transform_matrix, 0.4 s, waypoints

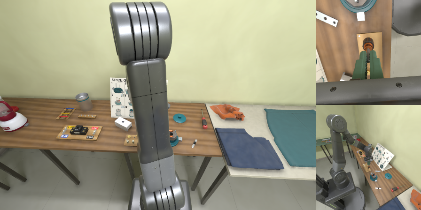R 424 62 167, 0 0 -100, -100 1 0, 5. Base. Camera -84 4 738, 76 3 -64, 4 -100 0
matrix: -0.010 -1.000 -0.004 0.424 -1.000 0.010 0.004 0.062 -0.004 0.004 -1.000 0.167; gripper: 0.005
base: 0.000 0.000 0.000

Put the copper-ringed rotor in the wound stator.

matrix: -0.010 -1.000 -0.002 0.433 -1.000 0.010 0.002 -0.021 -0.002 0.002 -1.000 0.214; gripper: 0.000
